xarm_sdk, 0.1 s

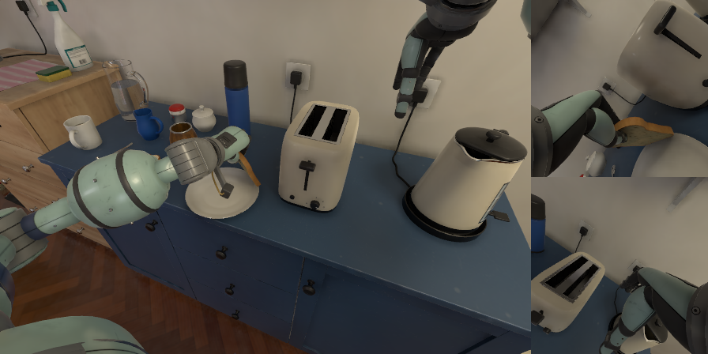R 580 -23 320, 0 0 -100, 100 0 0, 96, tips 15 -12 123, 21 106 124, 4 106 125, -13 107 122. L 572 295 111, 52 24 -82, -84 28 -46, 0, tips 15 -38 125, 17 -53 126, 6 -43 72, -10 -41 64. Camera 125 33 488, 69 29 -66, 39 -92 0
right.set_servo_cartesian([580.1, -23.2, 319.9, 180.0, 0.1, 89.9])
right.set_gripper_position(850)
right.move_thumb(14.9, -12.0, 123.1)
right.move_index(21.1, 105.6, 124.2)
right.move_middle(3.9, 106.3, 125.3)
right.move_ring(-12.6, 106.7, 121.6)
left.set_servo_cartesian([572.2, 295.1, 111.5, -150.8, 20.8, -97.4])
left.set_gripper_position(0)
left.move_thumb(14.7, -38.0, 125.0)
left.move_index(16.7, -53.1, 126.1)
left.move_middle(6.2, -43.5, 72.0)
left.move_ring(-9.7, -40.7, 63.9)

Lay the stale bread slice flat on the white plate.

right.set_servo_cartesian([580.8, -23.2, 319.6, 180.0, 0.0, 89.9])
left.set_servo_cartesian([548.6, 310.6, 101.7, -150.5, 19.3, -97.9])
left.move_thumb(14.9, -43.1, 123.5)
left.move_index(17.4, -48.0, 125.1)
left.move_middle(6.2, -43.4, 72.5)
left.move_ring(-9.7, -40.7, 64.5)
